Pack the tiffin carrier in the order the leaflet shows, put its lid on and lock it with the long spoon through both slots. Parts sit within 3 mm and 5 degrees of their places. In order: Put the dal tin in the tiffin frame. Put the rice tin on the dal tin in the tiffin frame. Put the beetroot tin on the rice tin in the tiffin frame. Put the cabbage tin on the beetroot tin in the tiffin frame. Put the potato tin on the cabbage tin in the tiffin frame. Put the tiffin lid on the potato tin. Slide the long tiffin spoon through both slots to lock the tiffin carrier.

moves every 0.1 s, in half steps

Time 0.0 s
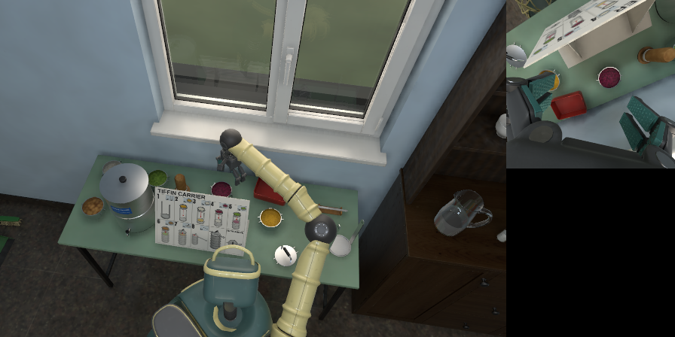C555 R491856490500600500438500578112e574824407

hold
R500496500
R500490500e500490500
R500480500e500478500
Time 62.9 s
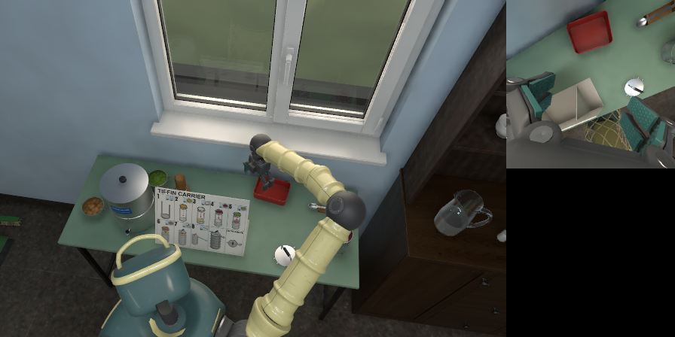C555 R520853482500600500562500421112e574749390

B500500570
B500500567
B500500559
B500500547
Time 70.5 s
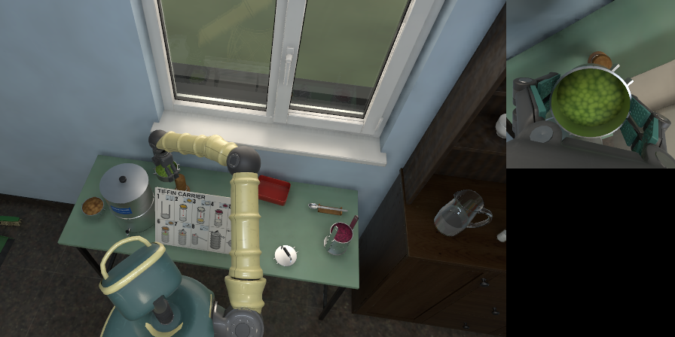C555 R418879507500600502566502425102e505769442

R615478463497480500500
R618496468499480499500
R617516475497480497500
R614532481499480499500
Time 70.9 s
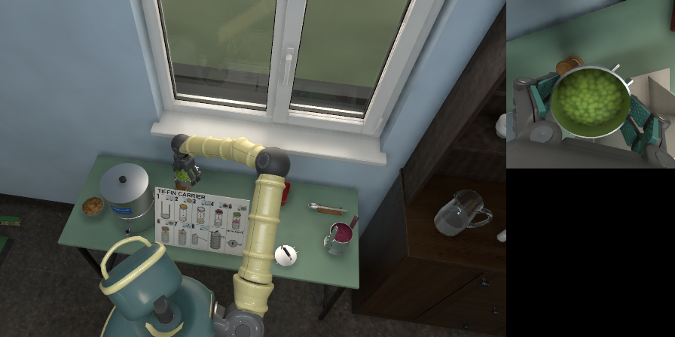C555 R443877500499600501576501436102e529764437

R604544488499482499500
R592548490499484499500
R570546489499488499500
R552538489500490500500
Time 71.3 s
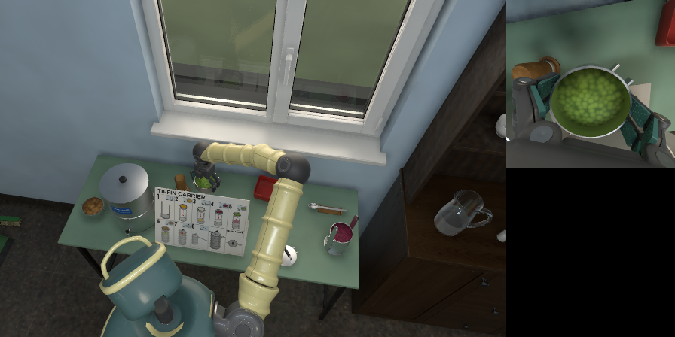C555 R461886498499600500583501444102e544768434

R534526491
R520514494500496500500
R508504497
hold
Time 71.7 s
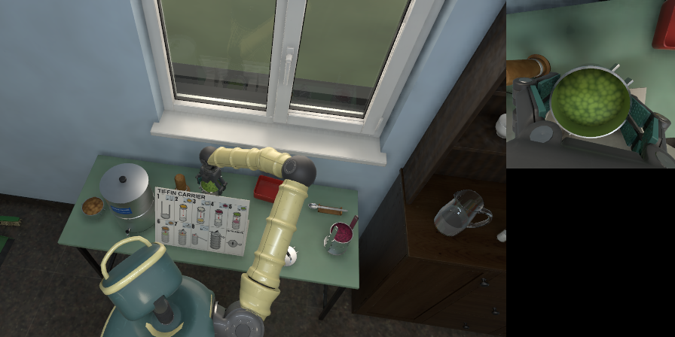C555 R467892496499600500586501448102e548770434

hold
hold
B500500497
B500500487
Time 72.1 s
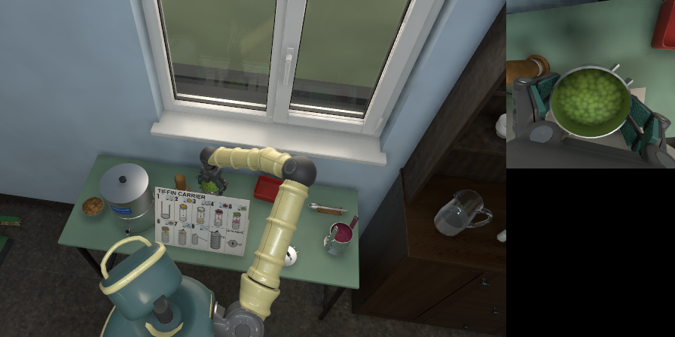C555 R469892496499600500585501447102e549770433

B500500472
R504498498 B500500457
B500500445
R503498497500502500500 B500500435
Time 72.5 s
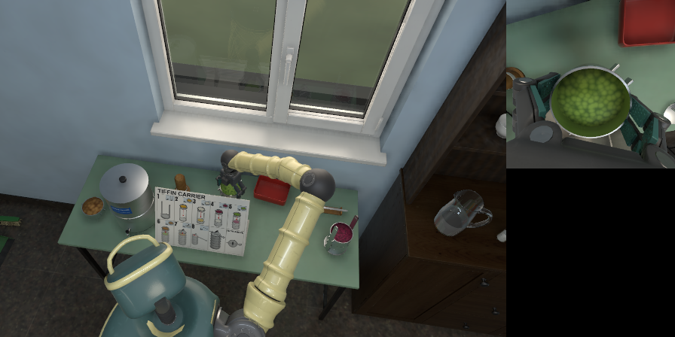C555 R494892491499600500577501436102e563770420

R501498498 B500500429
B500500427
B500500429
B500500434
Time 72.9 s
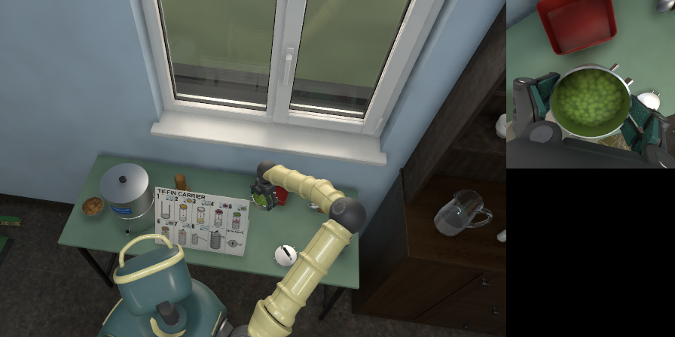C555 R532892477499600500561501421102e583770394

B500500442
B500500452
R496496501 B500500466
B500500481
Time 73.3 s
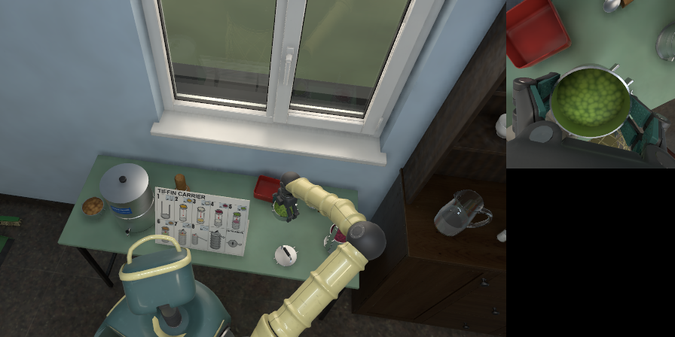C555 R552891465499600501551501414102e594770373

R495498503
R495500505
hold
R500498500500498500500
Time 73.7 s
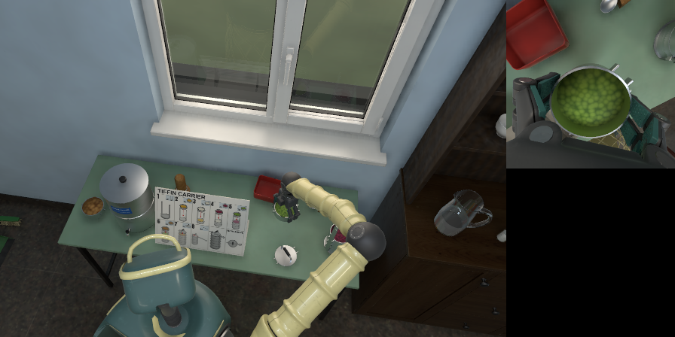C555 R552892465500600500550500414102e594770372

hold
hold
hold
R505488497500498500500
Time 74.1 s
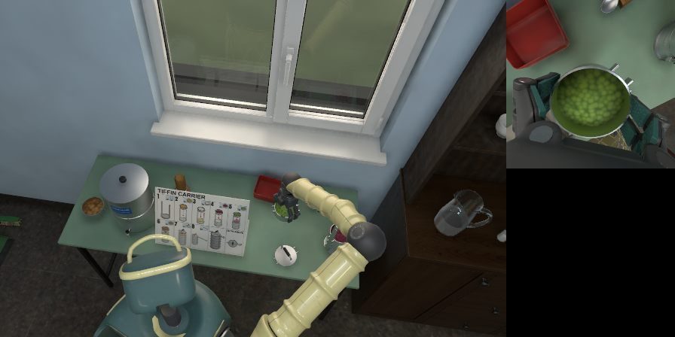C555 R552892465500600500551500414102e594770372

R515474492500496500500
R531454486500492500500
R548438478498488499500
R564422470498484499500
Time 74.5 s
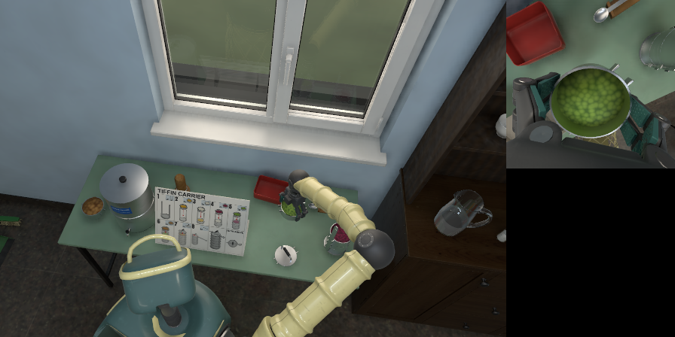C555 R559883462500600500556500417102e598767364

R576414465500482500500
R588418460500482500500
R595426457498482499500
R601438455498480499500
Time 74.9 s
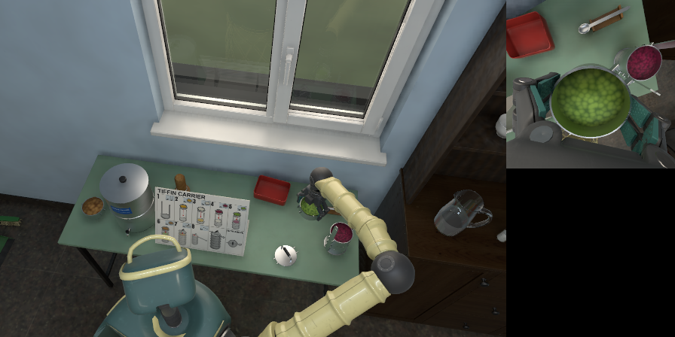C555 R579864452499600500568501427102e607763346

R606452452498480499500
R612470448501482498500
R614486448501482498500
R609504451498482499500
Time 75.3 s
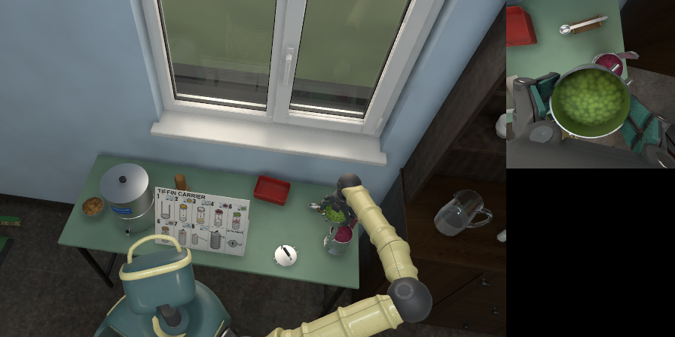C555 R603859441500600501578501437102e615766328

R599516456498482499500
R580522464499486498500
R562520471501490498500
R541516480501494498500
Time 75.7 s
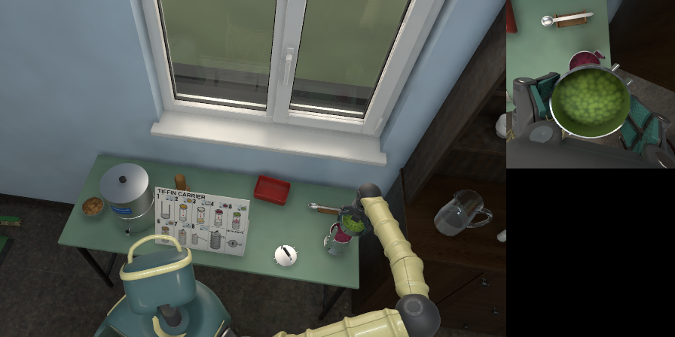C555 R618863434500600500583500445102e620773319

R524510490500496500500
hold
hold
hold
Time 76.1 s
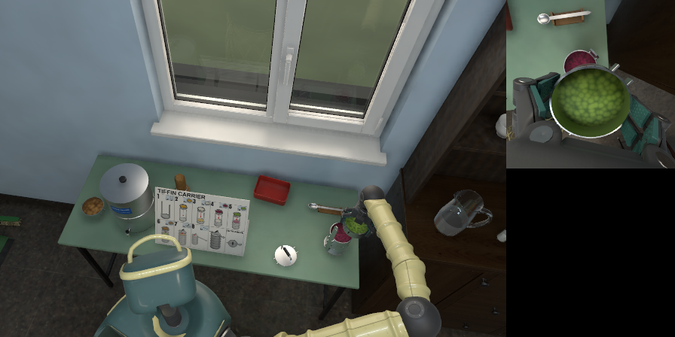C555 R621865433500600500584501446102e621774317

R498498499
hold
hold
hold
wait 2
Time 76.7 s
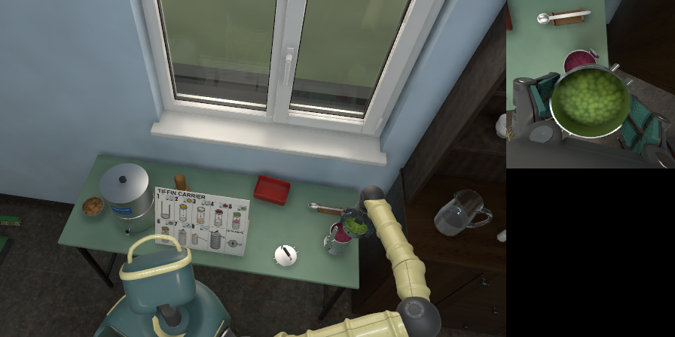C555 R621865433500600500584500446102e621774317

R499500496501500498500
R497504495499502498500
R493514502
R488524513
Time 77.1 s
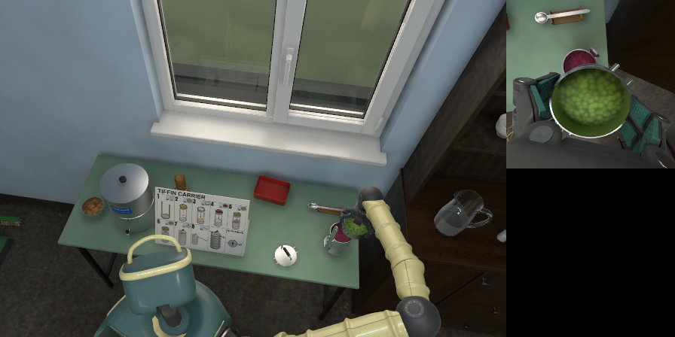C555 R621867432501600500584499445102e621774318

R484528522
R482522526
R482510528
R482502526
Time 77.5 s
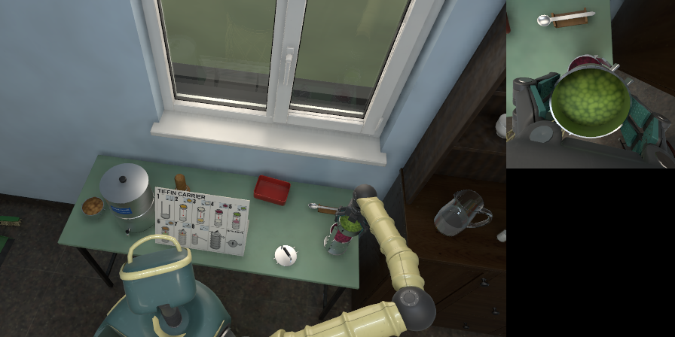C555 R618872438501600499584499445102e620775325

R484500522
R487502517
R493510511
R499520504502500501500
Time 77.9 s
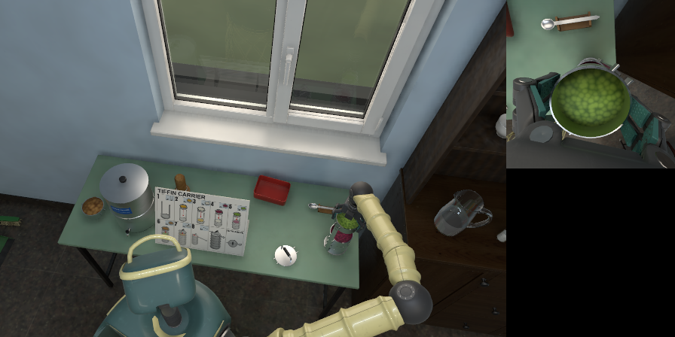C555 R615874442501600499584499445102e619775329

R500528500
R501530498
R498538499
R498548499
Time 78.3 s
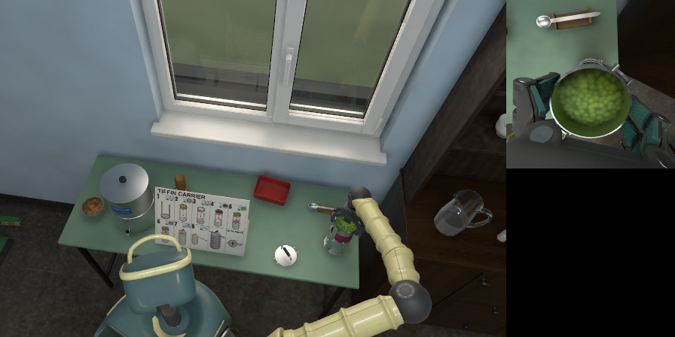C555 R615882442500600500584500445102e620778330

R498558499
R500560500
R498552499
R498538499
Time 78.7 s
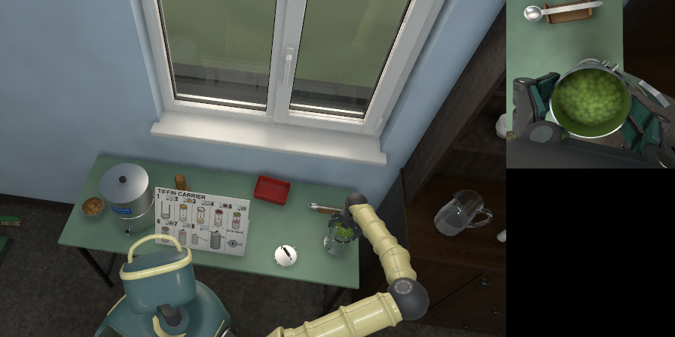C555 R616894442500600500584500445102e621784334

R498524499
R498514499
hold
hold
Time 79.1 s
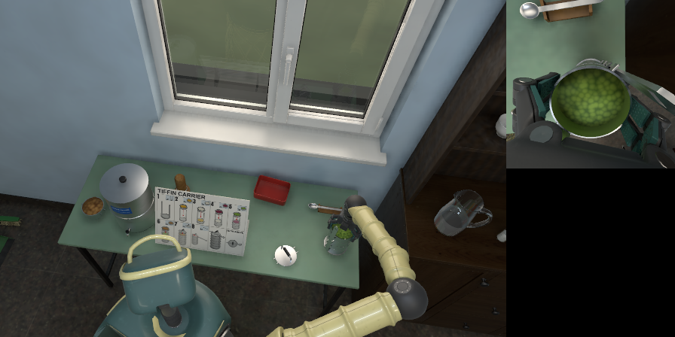C555 R615897441500600500584500445102e622785334

R500502500501500498514
hold
hold
hold
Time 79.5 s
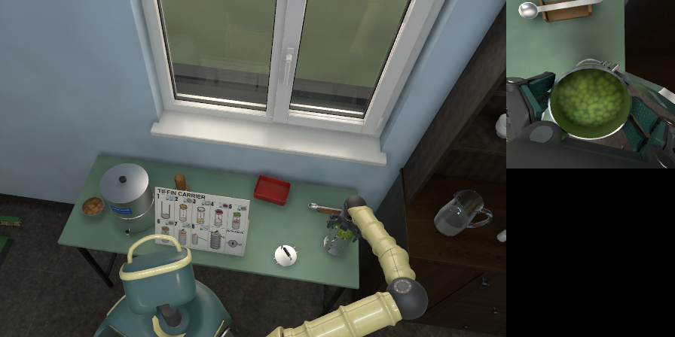C555 R616897441501600500584500445112e622785334

R498496501
R498488499
R498472499
R498446499
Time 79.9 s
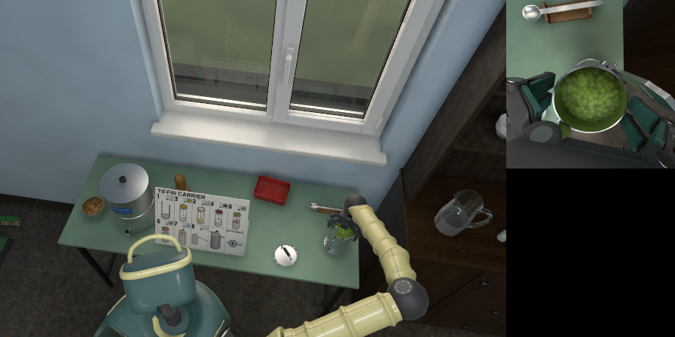C555 R616893441501600501584500445112e621784334

R498422499
R498400499
R498384499498500501500
R492376498498494501500
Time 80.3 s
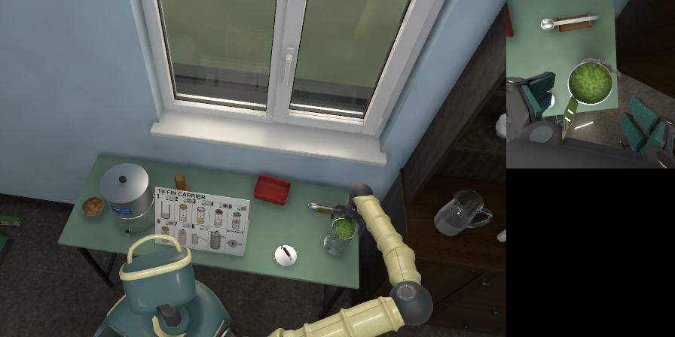C555 R615871441500600500584500446112e620776328

R481378495498486499500
R468386489498478499500
R457396484498474499500
R449410482500472500500
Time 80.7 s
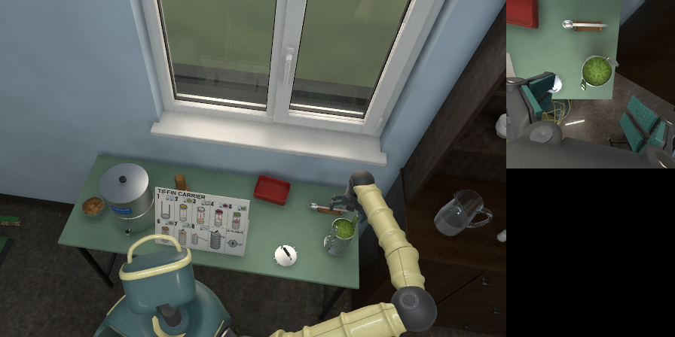C555 R608848439501600501592499460112e617766322

R445428481500472500500
R447450481498478501500e496486484
R453468483498484501500
R466488489498490501500
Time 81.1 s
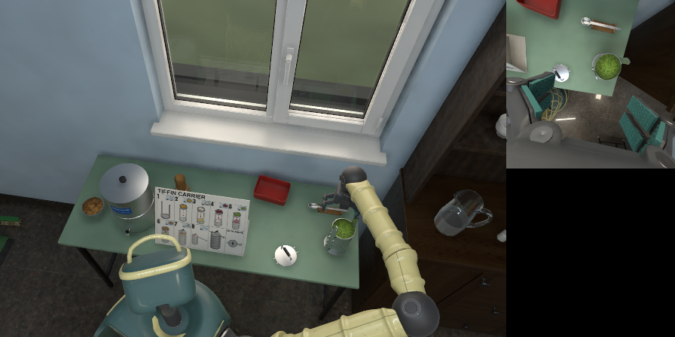C555 R598838435501600501597499475112e615762318

R477498492498494499500
R488500497500496500500
hold
R498500499
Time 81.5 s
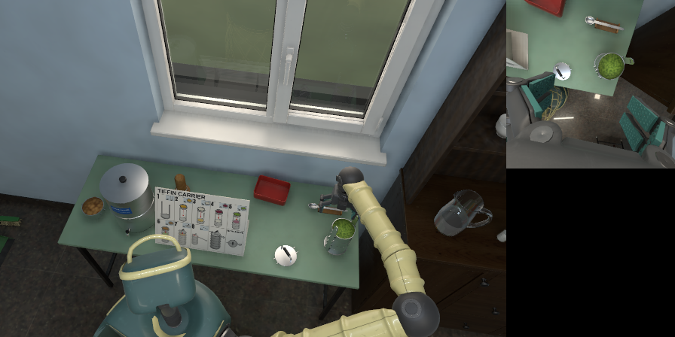C555 R596838434501600500597499477112e615762317

hold
hold
B500500503
B500500510
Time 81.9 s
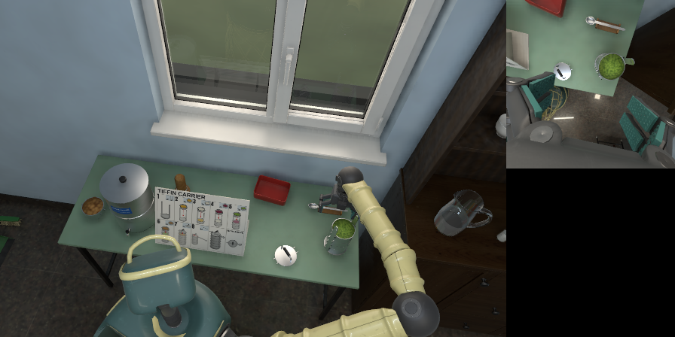C555 R595838435501600500597500478112e615762318

B501500517
B501500524
R497500503 B501500532
B501500539
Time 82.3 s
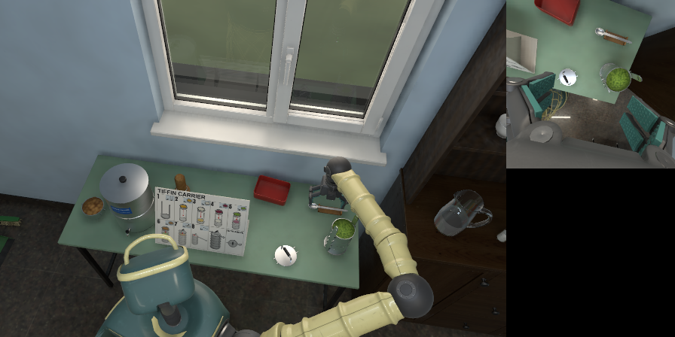C555 R584838447500600501599500486112e614762330

R497498503 B502500545
B502500551
B502500556
R497500501 B502500562
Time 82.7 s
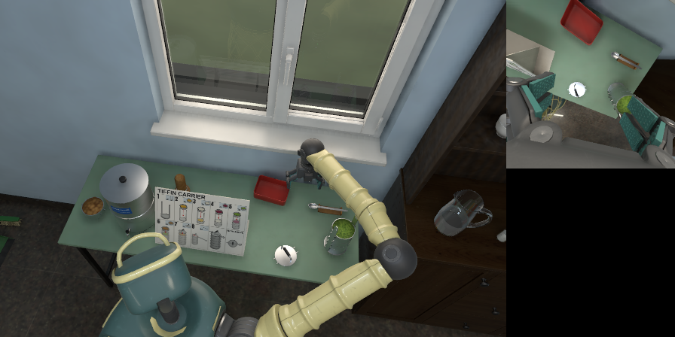C555 R565838465500600500600500499112e610762355

B502500567
B502500572
B503500575
B503500578
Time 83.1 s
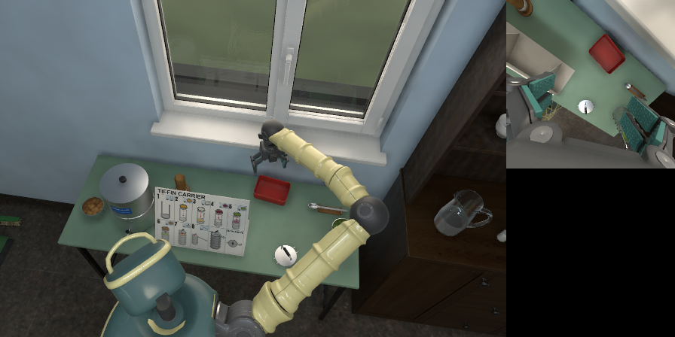C555 R525838490500600501597500523112e597762390

R497500500 B503500581
B503500583
R496498498 B503500584
B503500585
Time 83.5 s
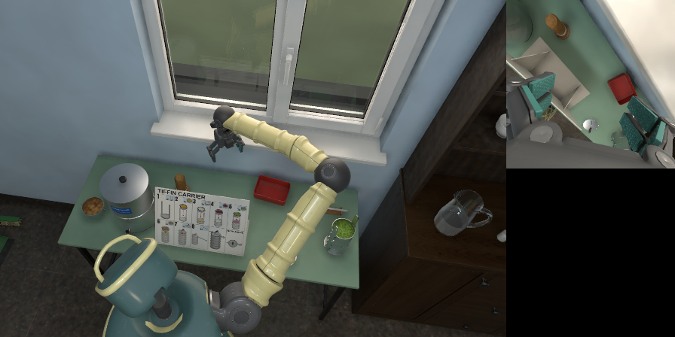C555 R478838505500600501589500546112e574762425

B503500586
B503500585
B503500583
B503500582
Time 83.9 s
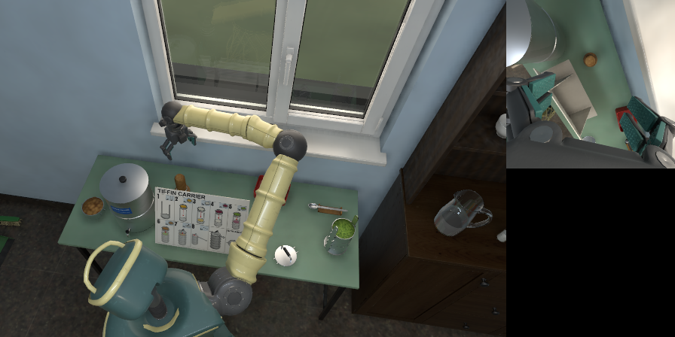C555 R429838507500600501574499567112e541762454

B503500580
B503500576
B503500572
B503500569
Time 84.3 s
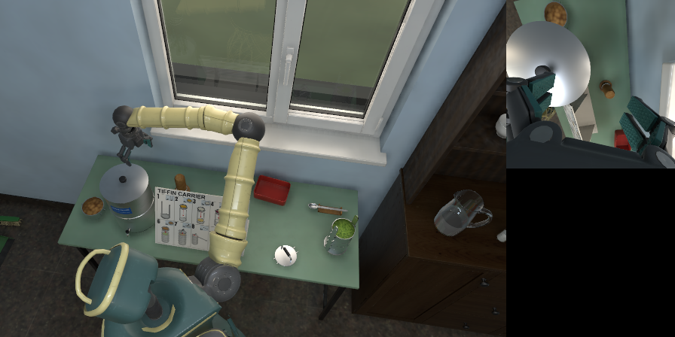C555 R386838499500600501558499582112e506762473

B502500564
B502500558
R502498500 B502500553
B502500547
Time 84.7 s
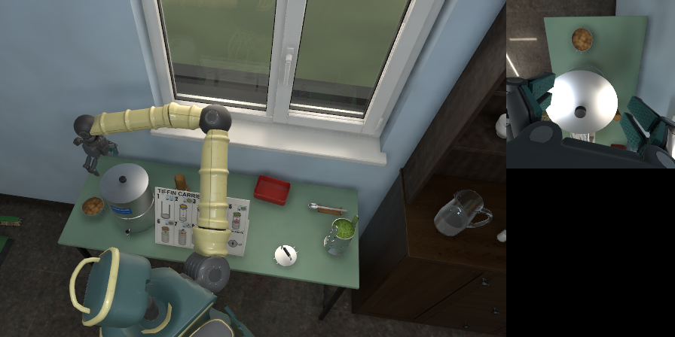C555 R358838489500600501544499590112e477762482

R502500500 B502500541
B501500534
B501500527
R502498498 B501500520
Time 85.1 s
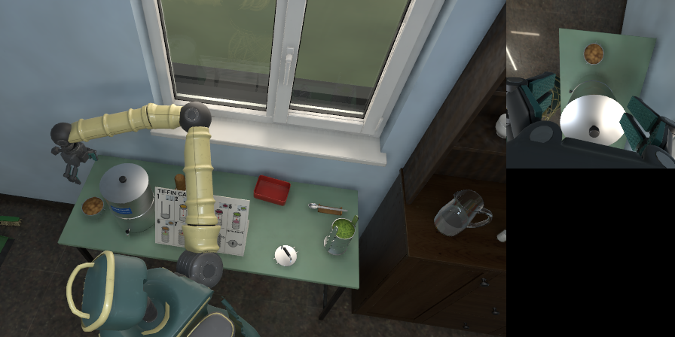C555 R339838478500600501534499594112e459762484

B501500513
R504500503
hold
hold
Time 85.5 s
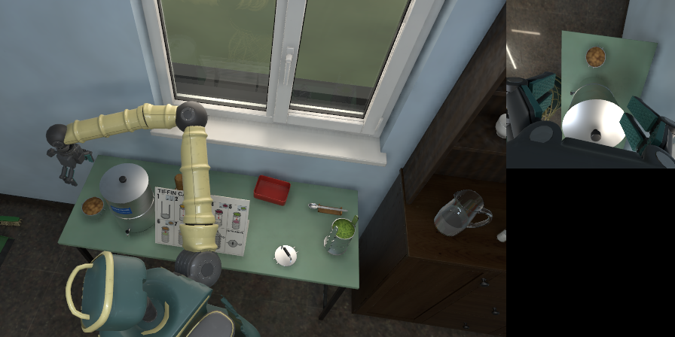C555 R337838477500600501532499595112e455762485

hold
hold
R498500498
hold
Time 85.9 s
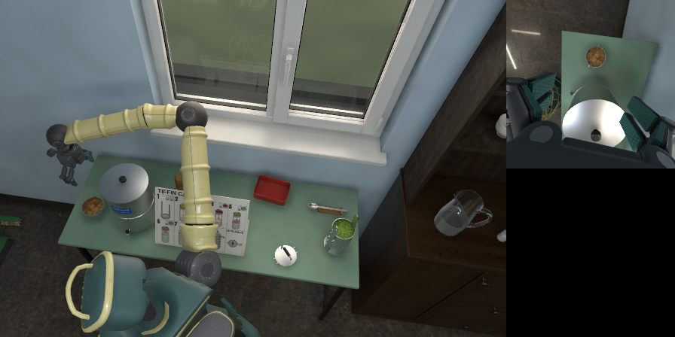C555 R337838477500600501532499595112e455762485

hold
hold
R494510497500498500500
R489528496498496500500e482498497
R479548494496494497500e467494492
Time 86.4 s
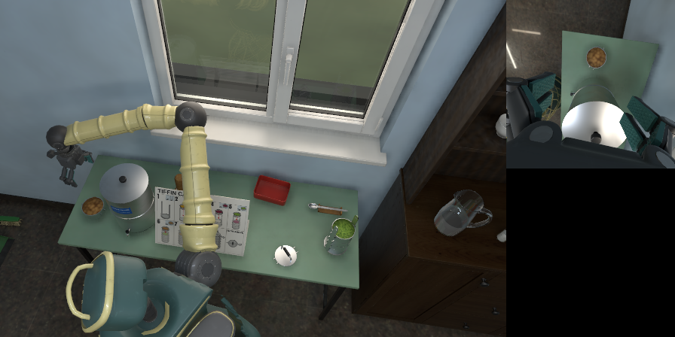C555 R336841476500600500531500595112e454762485

R471568493494490497500e453496492
R467586492494488499500e443498490
R466600494494486499500e435498487
R468610497494486499500e426500483
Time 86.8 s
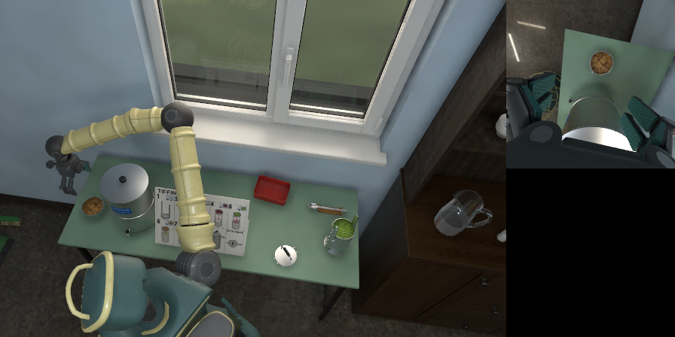C555 R329858475502600496523504597112e441761482

R469620501496486499500e420502480
R473622506498486502500e419504476
R480620511500486502500e419506474
R485614516503486505500e421508472
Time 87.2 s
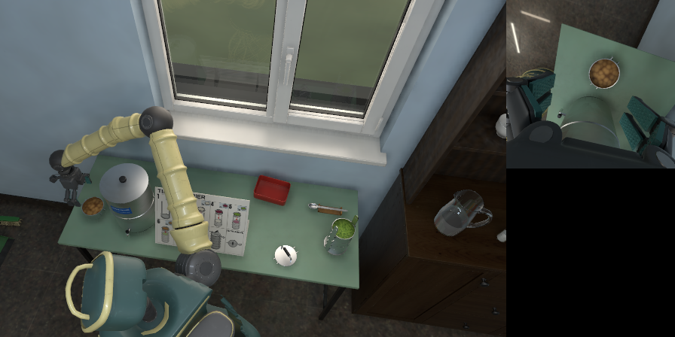C555 R324884477503600493513506599112e423763478

R489606518505486505500e425510473
R490592521505486505500e432510472
R494578521506488503500e440510474
R497562520508490503500e449510477
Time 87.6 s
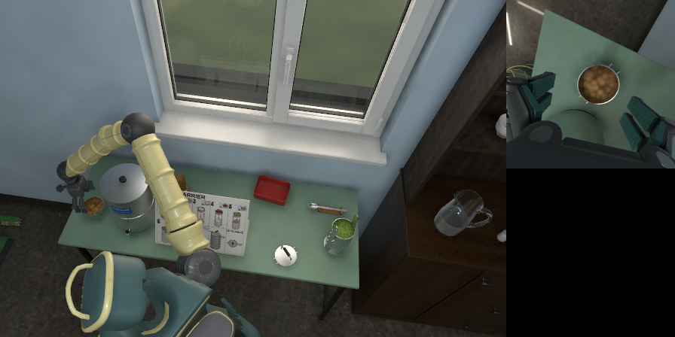C555 R322905481502600496502503600112e409766473

R499546518506492503500e463506481
R500528514506494503500e474502485
R499514506e487500492
R500504500e495498495
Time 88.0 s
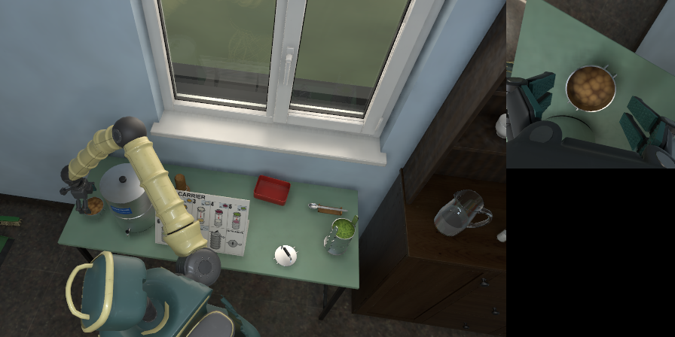C555 R321912484500600500498500600112e403767470

hold
hold
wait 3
R498498498
hold
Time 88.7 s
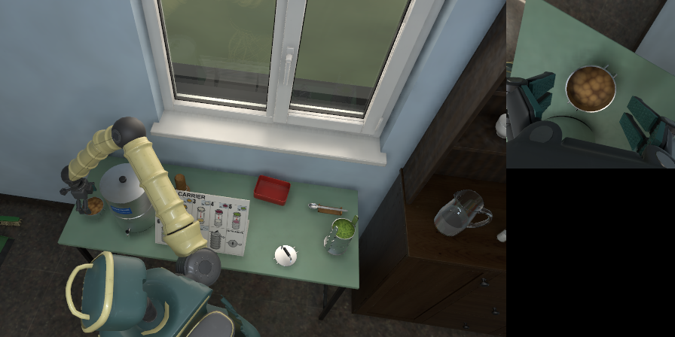C555 R321912484500600500498500600112e402767469

hold
R500500500
hold
R502504500
R504514501500502500500
R506528503
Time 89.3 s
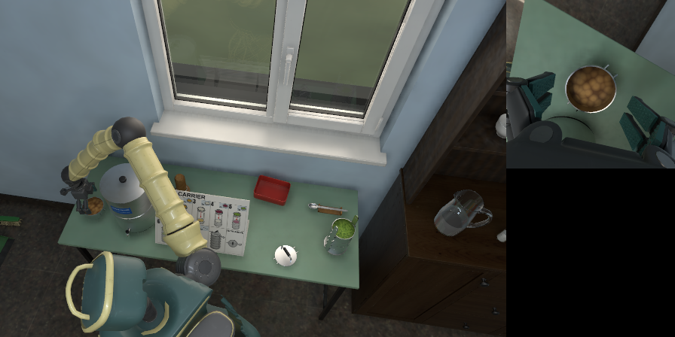C555 R322913484500600500499500600112e402767470

R506546503498502500500
R506556501
R502556500e477532502
R500546500
